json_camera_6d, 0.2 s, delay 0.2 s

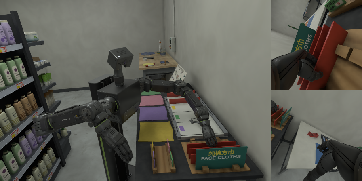R -61 246 668, 10 92 37, 85 11 -51, 81, tips 13 -10 103, 18 89 104, 3 90 105, -11 90 102, -24 88 86. L 452 327 1028, 45 87 23, 27 -37 89, 15, tips 13 -25 105, 18 -53 105, 3 -53 105, -11 -53 102, -23 -55 92. Base. Camera 782, -10 -93 -37
{"right": {"position": [-0.061, 0.246, 0.668], "rotation": [0.512, -0.363, 0.779, 0.854, 0.113, -0.509], "gripper": 0.081, "thumb": [0.013, -0.010, 0.103], "index": [0.018, 0.089, 0.104], "middle": [0.003, 0.090, 0.105], "ring": [-0.011, 0.090, 0.102], "little": [-0.024, 0.088, 0.086]}, "left": {"position": [0.452, 0.327, 1.028], "rotation": [-0.853, 0.334, 0.401, 0.272, -0.372, 0.888], "gripper": 0.015, "thumb": [0.013, -0.025, 0.105], "index": [0.018, -0.053, 0.105], "middle": [0.003, -0.053, 0.105], "ring": [-0.011, -0.053, 0.102], "little": [-0.023, -0.055, 0.092]}, "base": [0.000, 0.000, 0.000]}

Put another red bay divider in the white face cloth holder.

{"right": {"position": [-0.061, 0.246, 0.667], "rotation": [0.512, -0.363, 0.779, 0.853, 0.112, -0.509], "gripper": 0.081, "thumb": [0.013, -0.010, 0.103], "index": [0.018, 0.089, 0.104], "middle": [0.003, 0.090, 0.105], "ring": [-0.011, 0.090, 0.102], "little": [-0.024, 0.088, 0.086]}, "left": {"position": [0.453, 0.330, 1.030], "rotation": [-0.853, 0.334, 0.401, 0.272, -0.372, 0.888], "gripper": 0.014, "thumb": [0.013, -0.027, 0.105], "index": [0.018, -0.052, 0.105], "middle": [0.003, -0.052, 0.105], "ring": [-0.010, -0.052, 0.102], "little": [-0.023, -0.053, 0.092]}, "base": [0.000, 0.000, 0.000]}
